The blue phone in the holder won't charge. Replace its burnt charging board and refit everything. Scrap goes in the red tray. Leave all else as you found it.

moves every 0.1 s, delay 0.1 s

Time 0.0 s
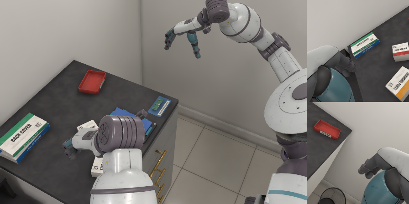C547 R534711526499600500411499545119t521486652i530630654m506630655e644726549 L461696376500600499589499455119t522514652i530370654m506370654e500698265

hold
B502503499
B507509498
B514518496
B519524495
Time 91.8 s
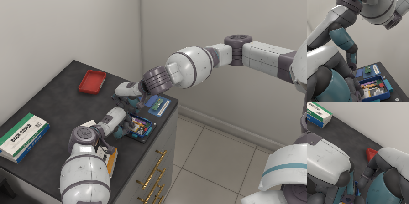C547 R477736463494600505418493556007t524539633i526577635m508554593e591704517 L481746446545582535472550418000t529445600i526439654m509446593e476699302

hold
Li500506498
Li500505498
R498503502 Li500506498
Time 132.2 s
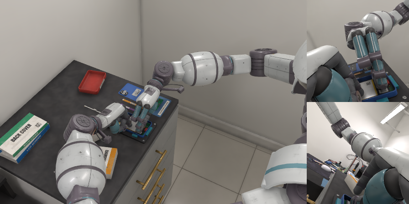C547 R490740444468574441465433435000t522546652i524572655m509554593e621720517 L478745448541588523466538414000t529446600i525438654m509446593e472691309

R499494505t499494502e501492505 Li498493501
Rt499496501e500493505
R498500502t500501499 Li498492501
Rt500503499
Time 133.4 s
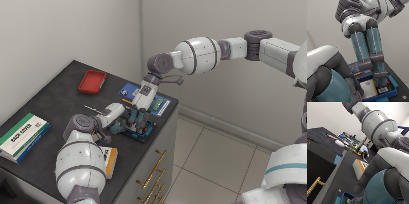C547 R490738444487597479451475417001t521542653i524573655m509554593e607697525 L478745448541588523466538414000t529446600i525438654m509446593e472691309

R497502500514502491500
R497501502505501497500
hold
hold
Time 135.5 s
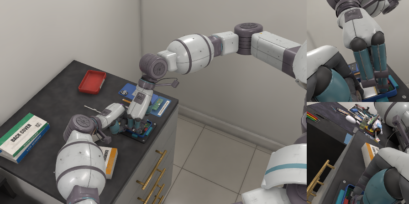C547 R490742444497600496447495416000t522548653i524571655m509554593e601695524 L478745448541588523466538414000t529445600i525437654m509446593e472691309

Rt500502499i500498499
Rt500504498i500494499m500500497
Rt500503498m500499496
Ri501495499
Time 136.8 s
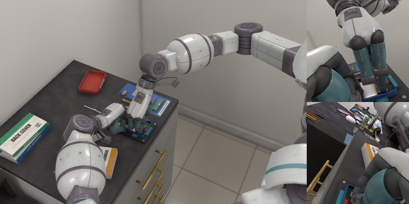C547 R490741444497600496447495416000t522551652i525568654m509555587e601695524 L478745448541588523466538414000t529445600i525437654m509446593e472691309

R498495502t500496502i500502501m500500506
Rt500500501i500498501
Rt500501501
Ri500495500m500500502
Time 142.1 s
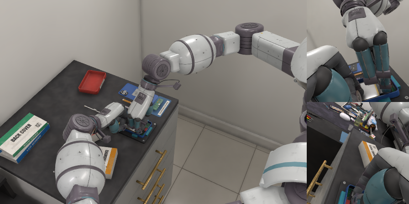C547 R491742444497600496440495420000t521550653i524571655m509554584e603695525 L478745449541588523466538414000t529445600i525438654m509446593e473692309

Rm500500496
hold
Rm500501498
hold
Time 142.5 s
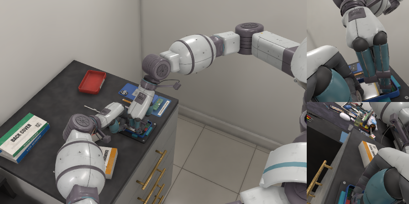C547 R491742444497600496440495420000t521550653i524571655m509555579e603695525 L478745449541588523466538414000t529445600i525438654m509446593e473692309

Li499497500
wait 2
R499501500
R499500500
R499499500
R499497500
R499495500
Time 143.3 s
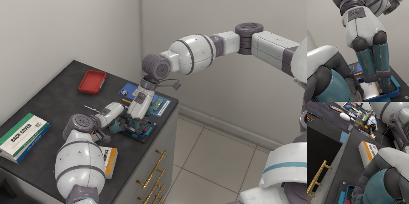C547 R490742444497600496440495420000t521550653i524571655m509555579e602695525 L477745449541588523466538414000t529445600i525437654m509446593e473692309

R500494500
R500495500
R499496500
R499497500
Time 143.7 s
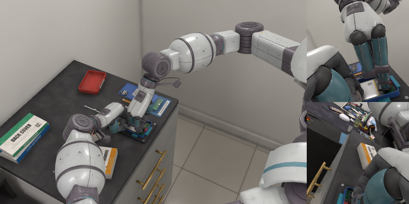C547 R490739444497600496440495420000t521550653i524571655m509555579e602694525 L477745449541588523466538414000t529445600i525437654m509446593e473692309

hold
hold
hold
L500492499
L500481499e496487497
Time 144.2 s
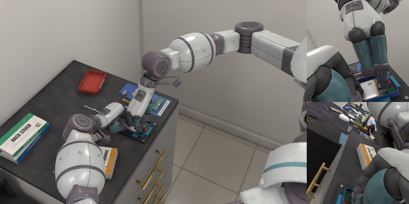C547 R490739444497600496440495420000t521550653i524571655m509555579e602694525 L477745449541588523466538414000t529445600i525437654m509446593e473692309

L499469499i500498500e495481496
L498466495500500501500i500501500e496480493
L492475478500501505500e499481479
L485487461499501509500i500501500e502482465
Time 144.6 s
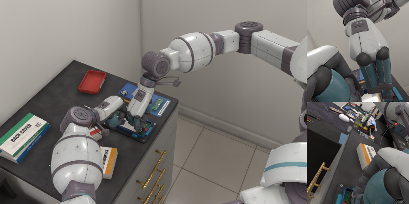C547 R490739444497600496440495420000t521550653i524571655m509555579e602694525 L477732447539589523465538414000t529445600i526439654m509446593e471683304

R501500501 L482493455499501510500e505484461
R500498504 L484494458500501510500e506486464
R491498510500499500500 L488495468500501508500i500501500
R482500516500497500500e489497497 L492498479499501505500
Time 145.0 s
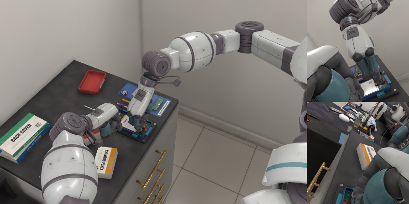C547 R490738445497600496440495420000t521550653i524571655m509555579e602694525 L469729428525594523459532414000t529445600i526440654m509446593e473677288

R473500520500496500500e483496495 L495499491
R470501522500496500500 L497501497
R474504518501496500500 Li500501500
R481502513
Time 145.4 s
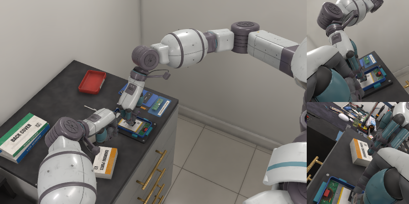C547 R479739454498600495445495417000t521550653i524571655m509555579e594693523 L467729424523595522458530414000t529445600i526440654m509446593e474676286

R490503508501499501500 L501499500i500501500
R496504503
R499506501500500500500
R500506501
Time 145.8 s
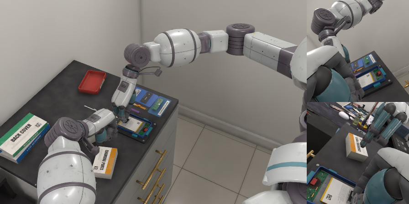C547 R475740457497600496447495416000t521550653i524571655m509555579e592694521 L467729424523595522458530414000t529445600i526441654m509446593e474676286

R500504500
hold
hold
hold
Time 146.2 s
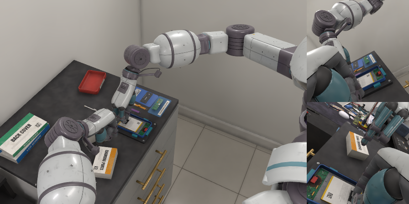C547 R475741457497600496447495416000t521550653i524571655m509555579e592695521 L467729424523595522458530414000t529445600i526441654m509446593e474676286

hold
hold
R500500500
hold
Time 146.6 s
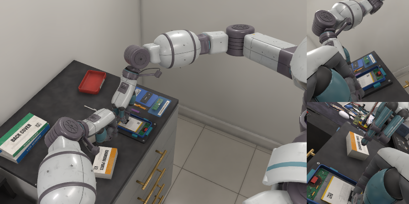C547 R475741457497600496447495416000t521550653i524571655m509555579e592695521 L467729424523595522458530414000t529445600i526441654m509446593e474676286

hold
Rt501505498i501494498m500500501
Rt501499499i500498499m500501504
Rt501493500i500503500m500499512
Rt500491501i499505501m500500508
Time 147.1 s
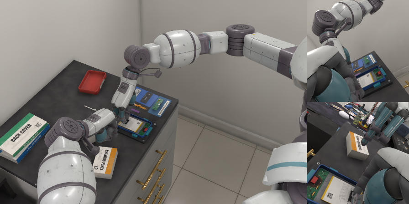C547 R475741457497600496447495416000t521549652i524570654m509555581e592695521 L467729424523595522458530414000t529445600i526441654m509446593e474676286

Rt500492501i499506501m500500504
Rt500495501m500500503
Rt500497501i500501500m500500503
Rt500499500
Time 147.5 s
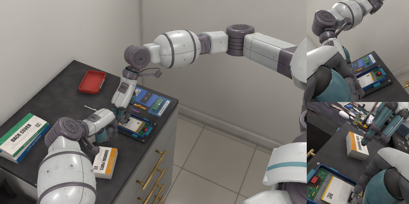C547 R475741457497600496447495416005t521540653i524576655m509555590e592695521 L467729424523595522458530414000t529445600i526441654m509446593e474676286

Rm500500502
hold
hold
R500493500
R500487500
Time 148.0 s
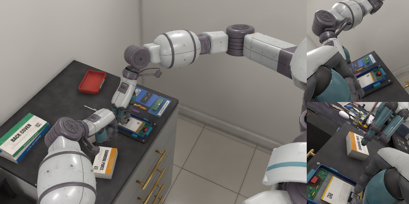C547 R475741457497600496447495416005t521540653i524576655m509554592e592695521 L467729424523595522458530414000t529445600i526441654m509446593e474676286

R500490500
hold
hold
hold
R500495500t500502500i500497500
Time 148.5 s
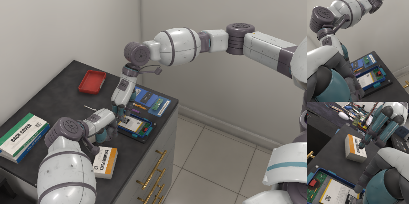C547 R475738457497600496447495416005t521540653i524576655m509554592e592693522 L467729424523595522458530414000t529445600i526441654m509446593e474676286

R503491499498499501500t500501500i500498500
R515492496490498506500t501509498i502490497m500500499e524507507
R527497493482497510500t500501500i500498500m500500501 L501500502
R534498493477496512500t500501500i500498500 L506501512500500498500
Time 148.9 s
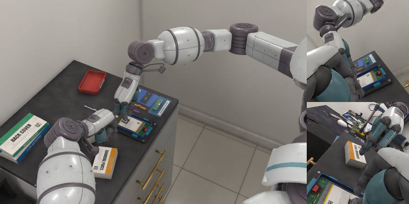C547 R480735454490598482450480416000t522545652i525569654m509554592e601697524 L467729424523595522458530414000t529445600i526441654m509446593e474676286

R536499493475495513500t501509497i502490497m500500498 L510503523500499495500
R534502493476495513500t500500501i500502500m499500500 L514506534500499493500e494510529
R529505492478496512500 L516507542500499491500e493511536
R518508495486498507500m500500501 L517508544501499490500e494514539
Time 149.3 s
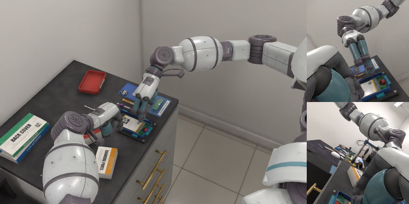C547 R493734450476585453461447424000t522547652i525568654m508554592e618708523 L472730436531593522461533414000t529445600i526441654m509446593e472679294

R508511498493499503500 L517511539501499491500e497517535
R502506499 L510514525501499494500e500515523
L504520509
L501519501
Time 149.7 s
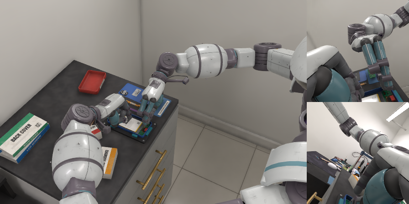C547 R496737449472579445465438429000t521544654i524573655m509554593e626716520 L479737450541588523466538414000t529445600i526441654m509446593e471687309

L501514499
L501513499
L501513500
L502513500
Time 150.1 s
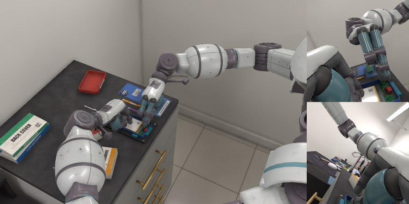C547 R496737449472579445465438429000t521544654i524573655m509554593e626715520 L479743450541588523466538414000t529445600i526441654m509446593e472691309

L502512500
L500507500
hold
L500506500
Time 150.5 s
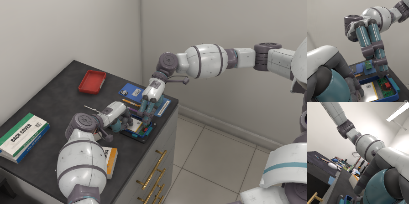C547 R496737448472579445465438429000t521544654i524573655m509554593e626715520 L479745449541588524466538414000t529445600i526440654m509446593e473692309

Le499498501
hold
Li500501500
R499501500 Li500501500
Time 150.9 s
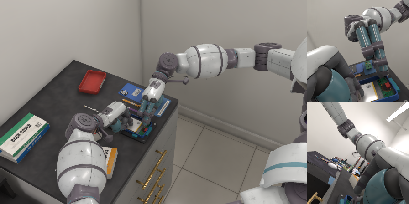C547 R496737448472579445465438429000t521544654i524573655m509554593e626715520 L479745450541588524466539414000t529445600i526440654m509446593e472691309

R498505500
R498510500
R499510500
R499507500
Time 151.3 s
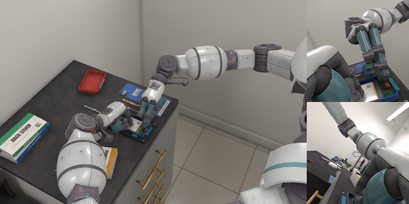C547 R496740448472579445465438429000t521544654i524573655m509554593e626717519 L479745449541588524466539414000t529445600i526440654m509446593e472691309

R498504499
R497502497
R497501496t500499500 Li500501499
R497500496
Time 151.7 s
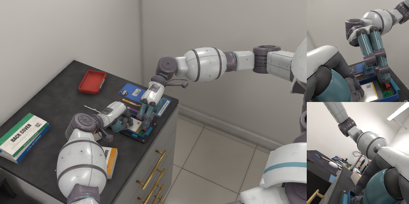C547 R495741447472579445465438429000t522544653i524573655m509554593e625718519 L479745450541588524466539414000t529445600i526440654m509446593e472691309

Re497496502
R498499498 Li500497501
R498498499500500500500t500501499
R499498499 Li500502499
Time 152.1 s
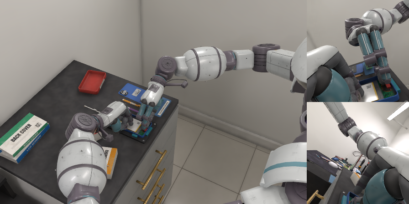C547 R495740447472579445465439429001t521542654i524573655m509554593e624716519 L479745450541588524466539414000t529445600i526439653m509446593e472691309

Li499498501
Li500504499
Rt500504499 Li500499500
Rt500505499 Li500503498
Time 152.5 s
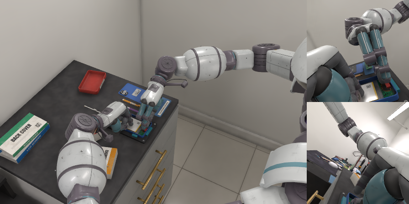C547 R495740447473579445465439429002t521541653i524573655m509554593e624716519 L479745450541588524466539414000t529445600i526440654m509446593e472691309

Li500502499
R499499500 Li501506498
R499498500t501505499 Li500501500
R499498500 Li501503499
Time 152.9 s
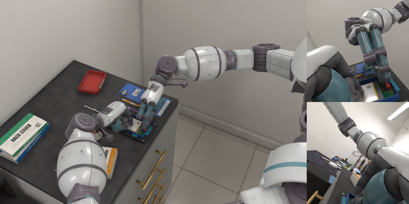C547 R495739447472579445465439429000t521545653i524573655m509554593e624716520 L479745450541588524466539414000t529445600i526440653m509446593e472691309

R499498501t500500501 Li501505498
R499498501t500498501 Li501507497
R500498501 Li501508497
R502496504 Li501508497
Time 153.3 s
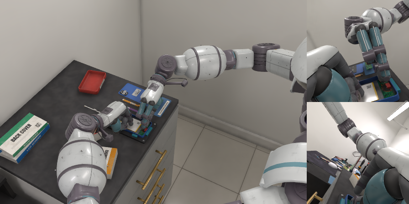C547 R495738447473579445465439429000t521545653i524573655m509554593e624716520 L479745450541588524466539414000t529445600i526441653m509446593e472691309

R503495508 Li502509496
R502497506 Li502511495
R500499502 Li502512495
hold
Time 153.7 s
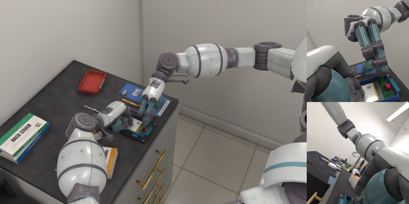C547 R496736449472579445465439429000t521544653i524573655m509554593e626715520 L480745450541588524466539414000t529445600i526443652m509446593e472691309

Li502512495
Li502512494
hold
R499501501 Li500512494
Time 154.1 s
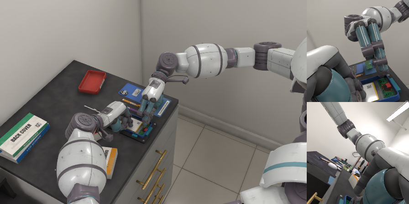C547 R496736449472579445465439429000t521544653i524573655m509554593e626715520 L479745450541588524467539414000t529446600i529448651m509446593e472691309

Li501511494
Li500507496
hold
R498501500
hold
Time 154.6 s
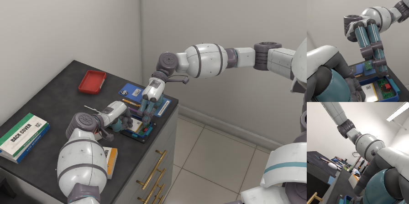C547 R496736449472579445465439429000t521544653i524573655m509554593e626715520 L480745450541588524466538414000t529446600i528450649m509446593e472691309

R499503500
R499507500501500499500
R498509499 Li501505498
R498508499501500500500
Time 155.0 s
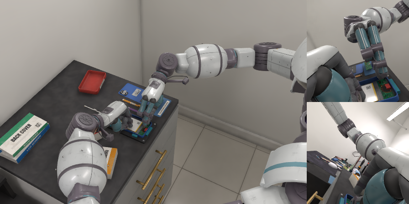C547 R496738449473579446465439429000t522544653i524573655m509554593e625715520 L480745450541588523466538414000t529446600i528450649m509446593e472691309

R499507500501500500500
R499506500
R499505499 Li501506497
R498503498
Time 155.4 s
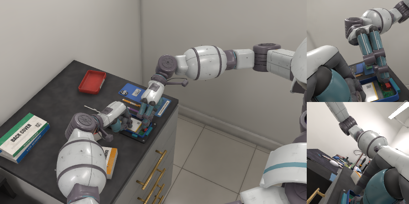C547 R496741448473580446465440428000t522545653i524573655m509554593e625716519 L479745450541588523466538414000t529446600i528450650m509446593e472691309

R497502497 Li501507497
R496501496t500498500 Li501506497
R496501495t500497500
R497502495t499498500 Li500504497
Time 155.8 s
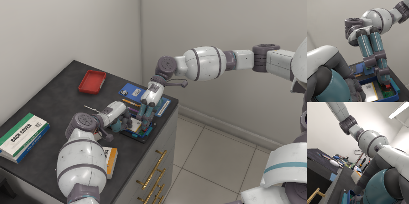C547 R495741447473580447465440428000t522544653i524573655m509554593e624717519 L479745450540588523466538414000t529447600i529450650m509446593e472691309

R497502495 Li499502499
Li499500500
Li500502500
Li500502499
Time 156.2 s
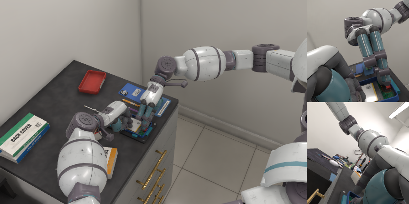C547 R495740447473580447465440428002t521542653i524573655m509554593e623717519 L480745450540588523466538414000t529446600i528451649m509446593e472691309

Rt500502500 Li499502499
Rt500503500 Li499502499
R497502497 Li499500500
R497501497t500503500 L499507500
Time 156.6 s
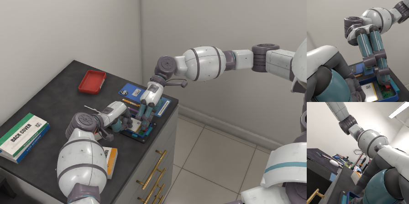C547 R495740447473580447465441428002t521542654i524573655m509554593e623716519 L480745450541588523466538414000t529446600i528450649m509446593e472691309

R497500497t500504499 Li498499500
R498499497t500506499 Li498499500
R498499498 Li498498501
R498499498t500508498
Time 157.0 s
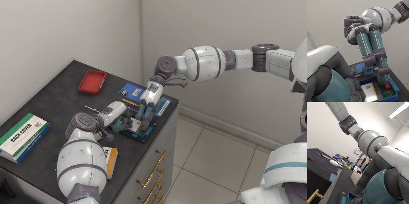C547 R495740446473580447465441428004t521539654i524573655m509554593e623716519 L480745450541588523466538414000t529446600i528450649m509446593e472691309

Rt500509498
Rt500510497 Li498498501
Rt501512497 Li498498501
Li497498501
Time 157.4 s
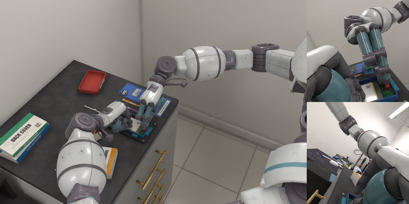C547 R495739446473580447465441428004t521539655i524573655m509554593e623716519 L479745449541588523466538414000t529446600i527448651m509446593e472691309

R498499499t501513496 Li497497500
R498498498t501514496 Li496497500
R498497498
R498497498t501514496 Li496498500
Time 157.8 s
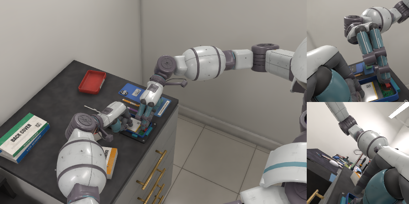C547 R494739446473580447465441428002t521541654i524573655m509554593e623716520 L479745450541588523466538414000t529447600i526443653m509446593e472691309

R498498498
Li496497500
R498501497 Li496497500
Rt501505498 Li496497500
